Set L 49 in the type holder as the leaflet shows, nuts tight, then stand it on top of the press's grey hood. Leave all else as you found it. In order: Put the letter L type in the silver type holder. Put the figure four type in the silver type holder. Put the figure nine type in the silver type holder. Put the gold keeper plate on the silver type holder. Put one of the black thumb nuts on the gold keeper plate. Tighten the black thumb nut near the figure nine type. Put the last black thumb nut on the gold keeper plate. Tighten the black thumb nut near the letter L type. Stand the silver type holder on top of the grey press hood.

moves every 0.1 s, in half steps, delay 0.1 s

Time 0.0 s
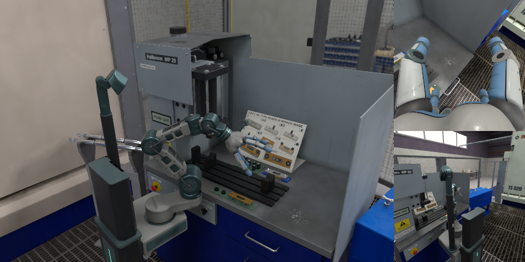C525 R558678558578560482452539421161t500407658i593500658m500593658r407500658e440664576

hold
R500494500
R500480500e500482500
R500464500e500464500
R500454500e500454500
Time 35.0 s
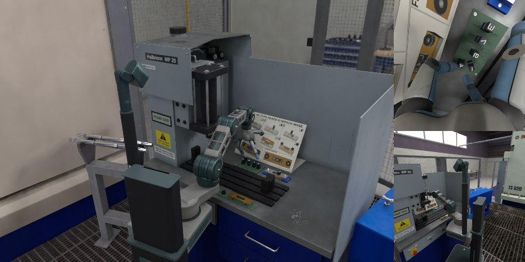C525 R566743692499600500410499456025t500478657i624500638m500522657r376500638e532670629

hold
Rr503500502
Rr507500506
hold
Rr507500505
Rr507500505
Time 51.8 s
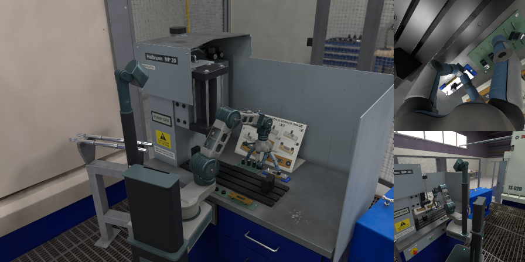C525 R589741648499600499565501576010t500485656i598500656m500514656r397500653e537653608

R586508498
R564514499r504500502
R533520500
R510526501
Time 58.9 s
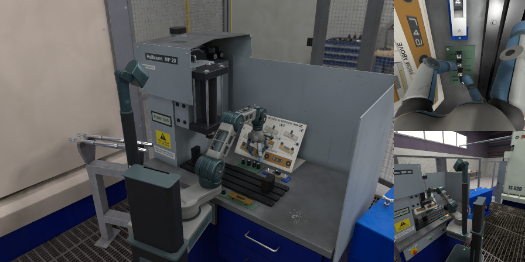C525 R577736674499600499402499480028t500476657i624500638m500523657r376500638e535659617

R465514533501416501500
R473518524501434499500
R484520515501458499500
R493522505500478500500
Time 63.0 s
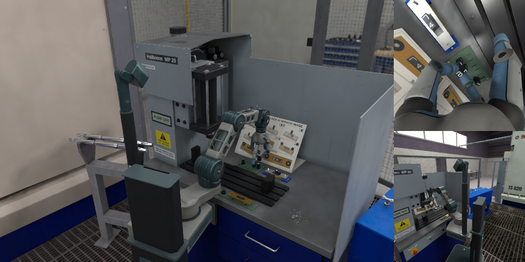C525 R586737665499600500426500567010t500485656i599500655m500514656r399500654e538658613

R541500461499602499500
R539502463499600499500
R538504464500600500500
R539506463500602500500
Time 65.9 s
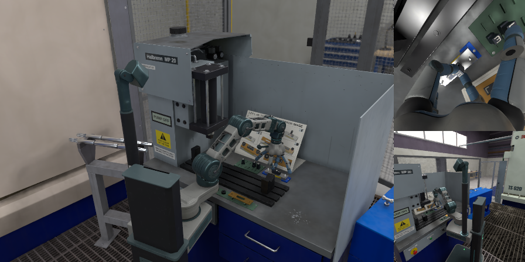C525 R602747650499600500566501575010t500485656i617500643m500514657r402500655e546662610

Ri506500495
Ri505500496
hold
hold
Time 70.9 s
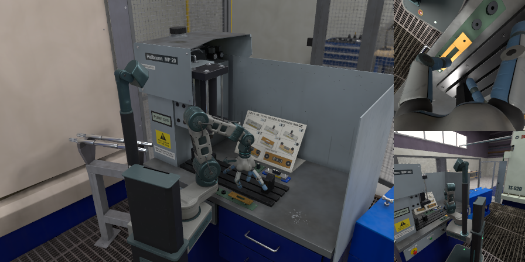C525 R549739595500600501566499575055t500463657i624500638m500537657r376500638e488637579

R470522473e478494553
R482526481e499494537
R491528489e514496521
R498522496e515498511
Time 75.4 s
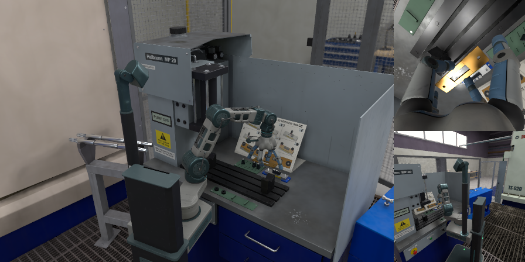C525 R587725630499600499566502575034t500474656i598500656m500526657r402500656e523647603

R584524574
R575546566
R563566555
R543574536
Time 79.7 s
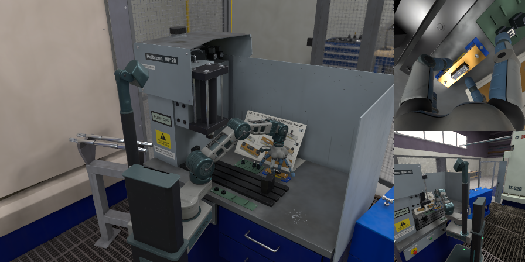C525 R604747646500600500566500576049t500466657i609500650m500534657r390500649e541664612

R448478474i511500491r489500491
R452494478
R465500485i506500495r495500496
R480504490
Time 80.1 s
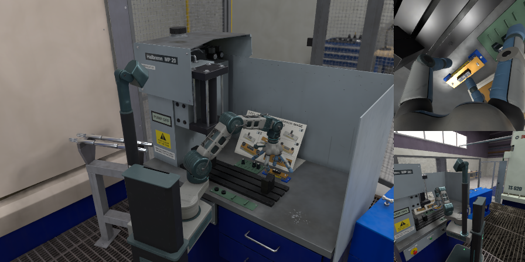C525 R595742642500600500565500576050t500465657i621500641m500534657r378500640e532656610

R490506493
hold
hold
hold
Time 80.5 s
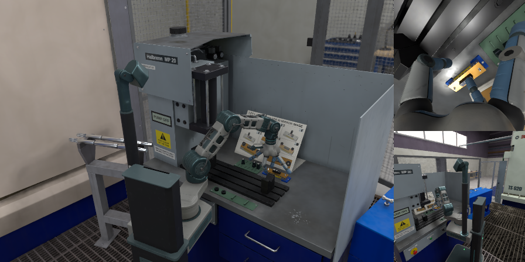C525 R593743641500600500565500576050t500465657i624500639m500534657r376500638e531655610

Rt500497502i499500501m500503501r501500501
Rt500483505i492500507m500517505r508500507
Rt500467505i481500514m500538505r519500514
R499500499t500456500i474500516m500550500r526500516
Rt500461496i478500513m500542496r523500513
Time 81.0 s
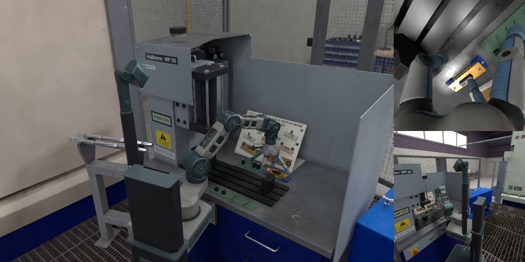C525 R593743640500600500565500576101t500440663i612500648m500559663r388500648e531655610

Rt500475495i486500506
hold
Rm500504498
Rr501500500
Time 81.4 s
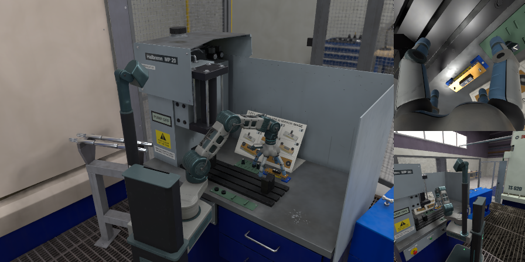C525 R592743640500600500565500576161t500407658i593500657m500592658r406500658e531655610

R500494500500496500500t500512500i488500500m500489499r512500500
R497482500500492500500i487500500r512500500
R491468498500484500500t500511500i488500500m500489500r511500500
R483460492500476500500t500510500i489500500m500489500r510500500
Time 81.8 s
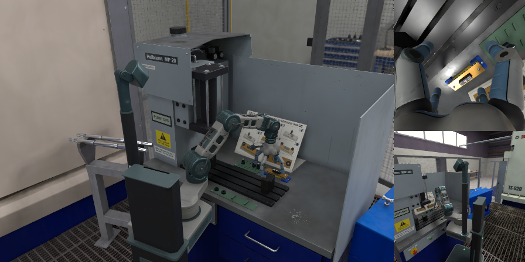C525 R592739640500600500560500580143t500419658i581500658m500582658r418500658e530654609

R471458484500470500500t500511500i488500500m500489500r510500500
R457460479500466500500t500511500i489500500m500489500r510500500
R447466475499464501500t500510500i489500500m500489500r510500500
R444474473499464501500t500511500i489500500m500489500r510500500
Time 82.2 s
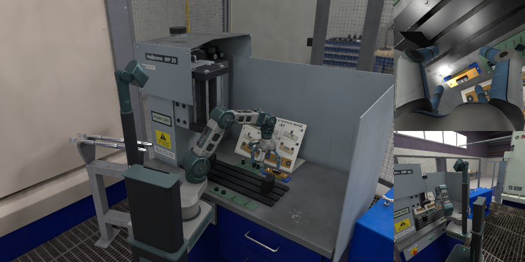C525 R583731636500600500539500592117t500433658i568500658m500569658r430500658e521647605

R441482473499464501500t500511500i489500500m500489500r510500500
R438488470499464501500t500511500i489500500m500489500r510500500
R438490470499464501500t500511500i488500500m500489500r510500500
R438492470500464500500t500512500i488500500m500488500r511500500e440482483
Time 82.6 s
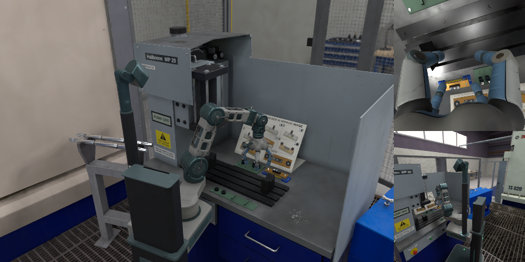C525 R570728630500600500513500599090t500447658i554500658m500556658r442500658e508641600

R434496469499468501500t500513500i488500500m500488500r512500500e434484483
R423498465499476501500t500513499i488500499m500488499r512500499e428484480
R418502460499486501500t500513499i487500499m500487499r513500499
R409506454t500513500i487500500m500487500r513500500
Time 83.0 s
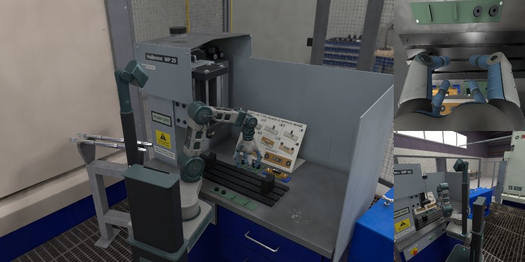C525 R554728622500600500494500600059t500464657i540500657m500541657r456500658e492637595

R405512456t500511500i488500500m500488500r512500500
R405522456t500505500i489500500m500488500r512500500
R413538459t500503500i495500500m500495500r511500500
R422556464i496500500m500495500r506500500e445502495
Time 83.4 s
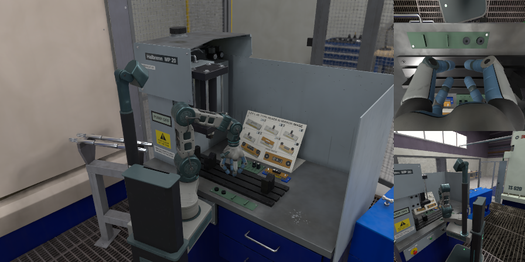C525 R534733612500600500493500600035t500474658i527500657m500528657r471500658e473636590

R441566473t500501500i499500500m500499500r501500500e471500508
R462568482t500504499i494500498m500494498r505500498e503498514
R483558489t500501500i499500500m500499500r502500500e520500513
R496544496e523502510
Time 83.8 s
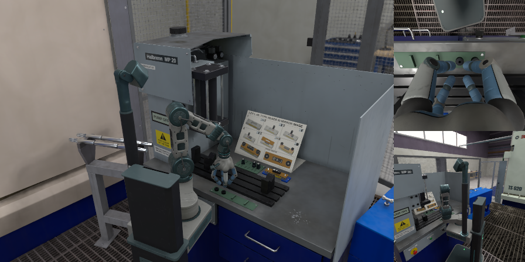C525 R525747608499600500494500600029t500477657i523500657m500524657r475500657e472636592

R497528500m500501501e517504508
R500518500t500499500e510502507
R500510500
hold
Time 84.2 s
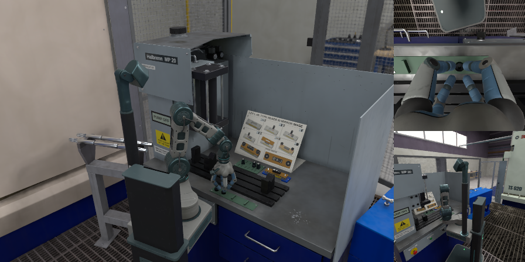C525 R525751608499600500494500600031t500475657i524500657m500525658r475500658e475637594

hold
hold
hold
R501504501t500497500i503500500m500502500r498500500
R501510501
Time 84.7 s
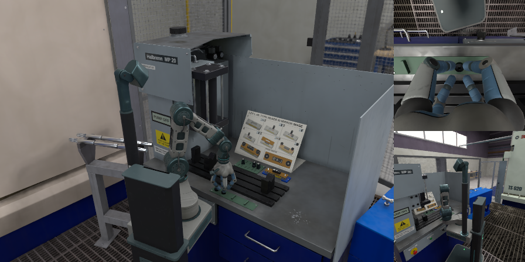C525 R525752608500600500494500600031t500475657i524500657m500525658r475500658e475637594

R501520501t500498500
R500526500
R500524500e513510507
R500516500e506508503
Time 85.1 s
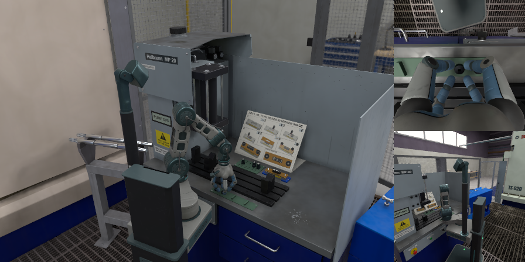C525 R525756608499600499494501600036t500472657i527500657m500527658r473500658e479638595

R497508500e501504501
Re500502500
hold
R500502500m500501500
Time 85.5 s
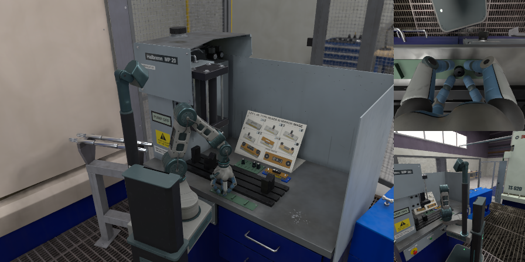C525 R525757608500600500494500600036t500472657i527500657m500527657r473500657e479639595

Rt500506500i495500500m500494500r506500500
Ri496500500m500496500r504500500
Rt500506497i490500496m500490496r510500496
Rt500511494i482500491m500482491r518500491
R500498500t500514493i478500489m500478489r522500489
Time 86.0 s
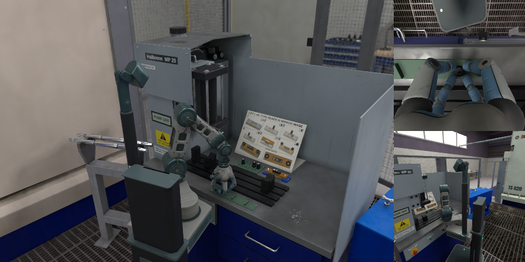C525 R525758608500600500494500600022t500479656i521500656m500520656r480500656e479639595

R501482501500498500500t500512495i481500491m500481491r519500491
R509468505500492500500
R531466520500476500500
R557470536500460500500i481500490
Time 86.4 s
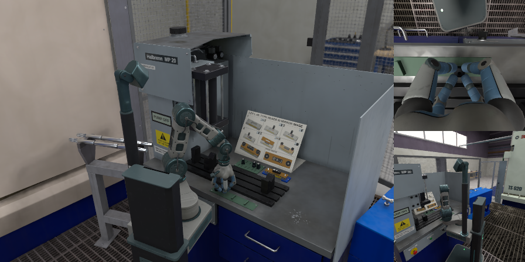C525 R526753609500600500489500599019t500480656i520500656m500519656r482500656e477638595

R576476550501446501500
R585482556501440501500
R587486558500438500500
R587486558501438499500
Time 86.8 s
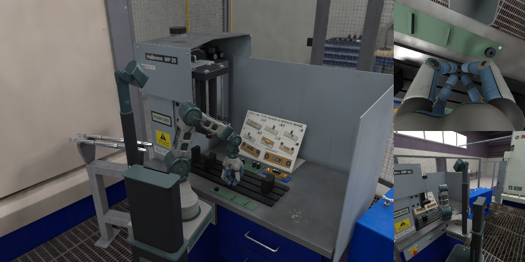C525 R543748620499600499451500587019t500480656i520500656m500519656r482500656e491641600

R587488558501438499500
R589488557501438499500e571530532
R590490558503438500500e572534531
R588490558503438500500e571536529
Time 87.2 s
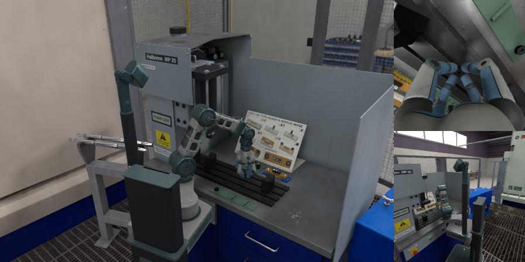C525 R562746633499600499417500555019t500480656i520500656m500519656r482500656e507647607

R588490558501438499500
R589490560501438499500
R589492560501438499500
R587494556503440500500
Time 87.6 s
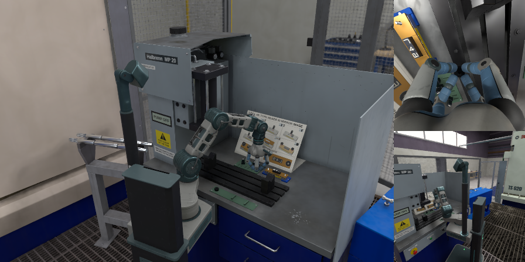C525 R581743646499600499401499511019t500480656i520500656m500519656r482500656e524656614

R574496549503448500500
R558502537501460499500
R532514521503478497500
R510524507
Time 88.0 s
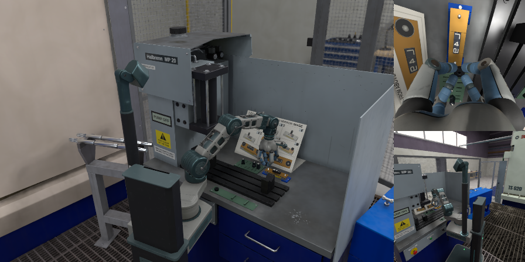C525 R595743655499600499403499477019t500480656i520500656m500519656r482500656e536665618

R500522500501500499500
R500514500
hold
hold
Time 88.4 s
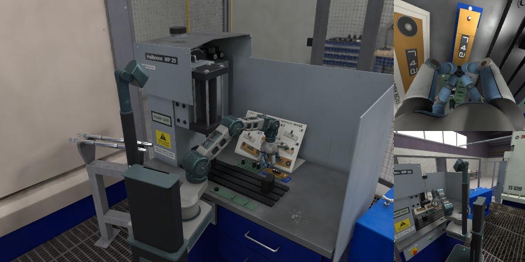C525 R596748656499600499403499475019t500480656i520500656m500519656r482500656e536666618

R499500499
hold
R500500500
hold
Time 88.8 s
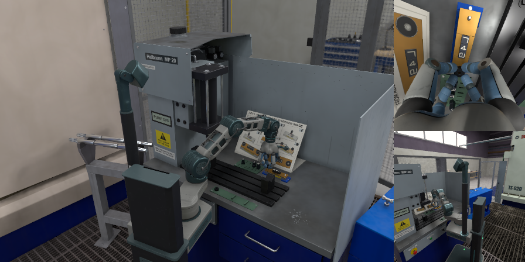C525 R596748656500600500403500476019t500480656i520500656m500519656r482500656e536666618

R500502503
R500504503t500511495i480499490m501481490r518499490
R500508500
R500510500
R500510500i480499489m501482490r518499490
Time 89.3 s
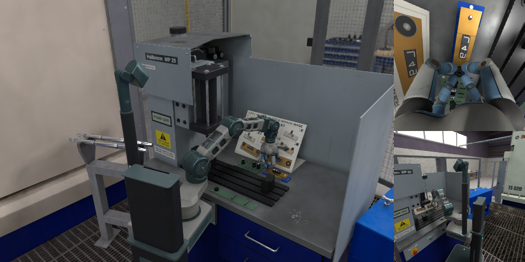C525 R596749656500600500403500476019t500480656i520500656m500518656r482500656e537667619

R500510500i480499489m501482490r518499490
R500508500i480499489m501482490r518499490
R500504500i480499489m501482490r518499490
Ri480499489m501481490r518499490
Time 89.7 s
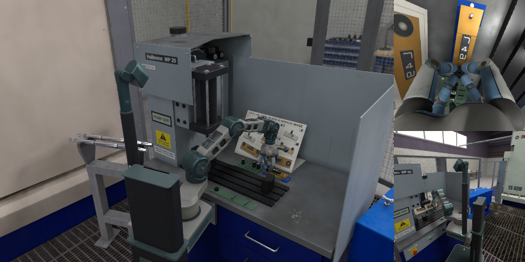C525 R595751656500600500403500476019t500480656i520500656m500519656r481500656e537667619

R500500500i480499489m501481490r518499490
Ri480498489m501481490r518498490
R500500500500504500500i480498489m501481490r518498490
R500500500500522500500i480498489m501481490r518498490
R500500500500546500500i480498489m501481490r518498490
R500500500500576500500i480498489m501481490r518498490
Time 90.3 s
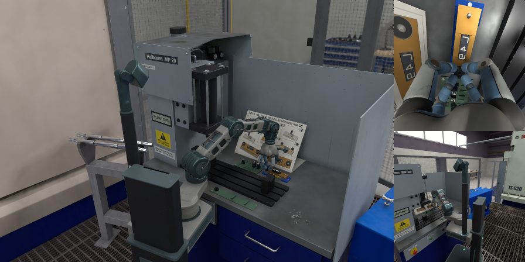C525 R595751656500600500401500487019t500480656i520500656m500519656r481500656e537668619

R500500500500598500500i480498489m501482490r518498490e493514505
R500500500500608500500i480498489m501482490r518498490
R500500500500610500500i480498489m501481490r518498490
R500500500499610501500i480498489m502482490r518498490
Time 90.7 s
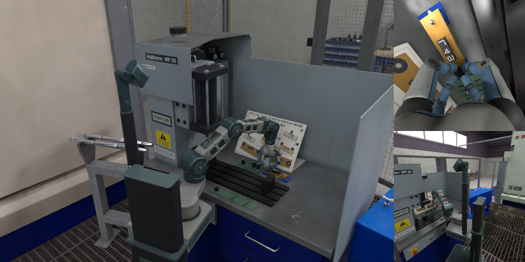C525 R596751656500600500417500556020t500480656i520500656m500519656r481500656e536670620

R499500499499610501500i480498489m502482490r518498490
R499500499499610499500i480498489m502482490r518498490
R499500499499610499500i480498489m502481490r518498490
R499500499500610500500i480498489m502481490r518498490e497512503
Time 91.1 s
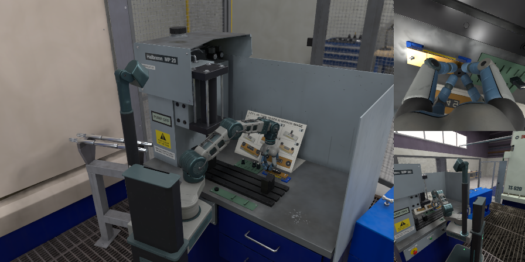C525 R596751656500600500484500599020t500480656i519500656m500519656r481500656e535670620

R499500499500610500500i480498489m502482490r518498490
R497500500500610500500i480498489m502481490r518498490
R499500501499610501500i480498489m502481490r518498490
R499500501499610501500i480498489m502481490r518498490
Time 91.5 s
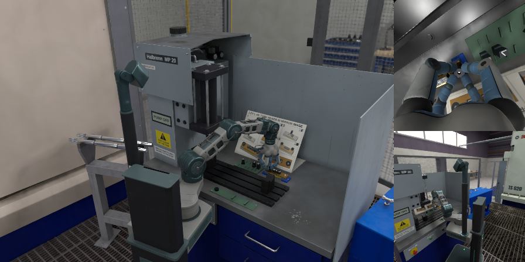C525 R596751656500600500562500579020t500480656i519500656m500519656r481500656e535672620

R499500501500610500500i480498489m502481490r518498490e496512502
R497498500500610500500i480498489m502482490r518498490
R499500501500610500500i480498489m502482490r518498490
R499500501499610499500i480498489m502481490r518497490
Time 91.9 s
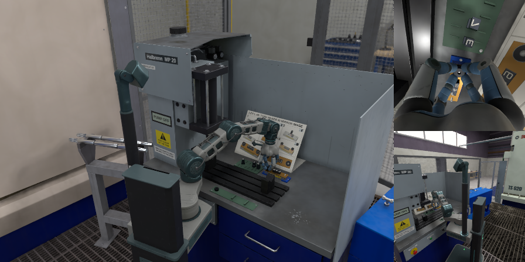C525 R595751656499600500600501508020t500480656i519500656m500519656r481500656e534674621

R499498501499610499500i480497489m502482490r518497490
R499498501500610500500i480497489m502481490r518497490
R501498501500610500500i480497489m502481490r518497490e496512499
R501498501500610500500i480497489m502481490r518497490
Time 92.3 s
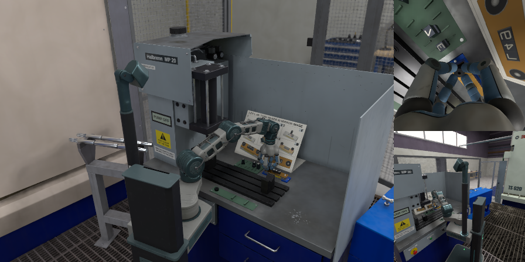C525 R595751656499600500574500433020t500480656i519500656m500519656r481500656e534675621

R500500500499610499500i480497489m502481490r519497490
R500498500499610499500i480497489m502481489r519497490
R500498500500610500500i480497489m502481490r518497490
R500498500500610500500i480497489m502481490r518497490e499508499
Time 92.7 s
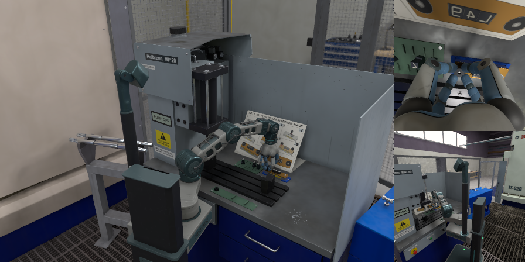C525 R595751656499600499501499400020t500480656i519500656m500519656r481500656e534676621

R501498499499608499500i480497489m502481490r518497490
R503498500499588499500i480497489m502481490r518497490
R503498500500564500500i480497489m502481490r519497490
R501498499500534500500i480497489m502481489r518497490
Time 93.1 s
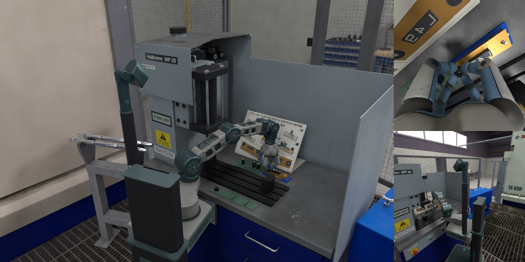C525 R595751656499600499436499423020t500480656i519500656m500519656r481500656e534678621

Rt500510495i480497489m502481489r518497490
Ri480497489m502481489r519497490
Ri480497489m502481490r519497490
R501498499501502499500t500508497i485498492m501486493r514498493
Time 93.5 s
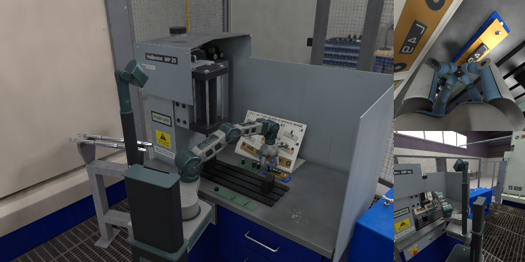C525 R595751656499600500429499430020t500480656i519500656m500519656r481500656e533677621

Rt500503499i495499498m500495498r505499498
R501496499500498500500t500499500i501500500m500501500r499500500
R501490499500482500500t500498500i502500500m500502500r498500500
R501482499500462500500
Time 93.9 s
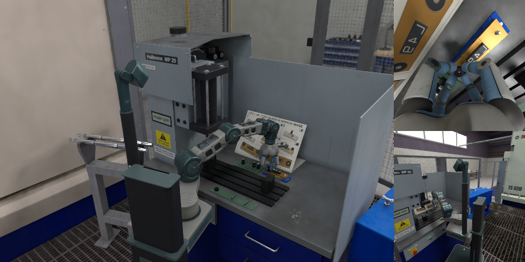C525 R596750656500600500432500427023t500479656i521500656m500521657r478500657e533677621

R500484500500428500500e500496500
R499490501500408500500t500499500i502500500m500502500r498500500e499500501
R497496503500436500500t500498501i503500501m500503501r497500501e499498501
R499498501500476500500t500498501m500504501r497500501
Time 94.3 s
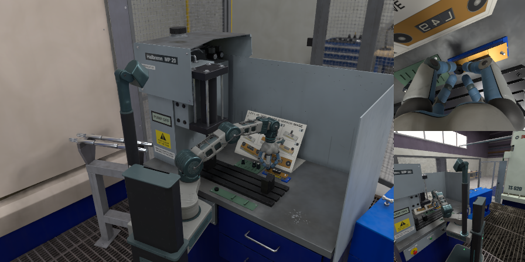C525 R596748656500600500477500403026t500477656i523500656m500522656r477500657e533676621

Rt500498501i502500501
hold
R499500499500494500500m500500501
R499500499500454500500t500503499i495500498m500495498r505500498
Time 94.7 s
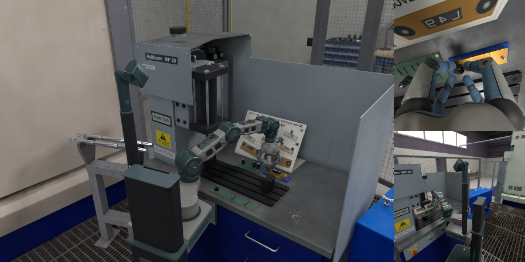C525 R595748656500600500481500402031t500475657i524500657m500525657r476500657e533676621

R500500500500412500500t500500501i501500500m500499500r499500500
R500500500500392500500t500503499i495500498m500495498r505500498
R501500499501388501500t500499500i502500501m500502501r498500501e506500497
R500498500501386501500i501500501m500501501r499500501
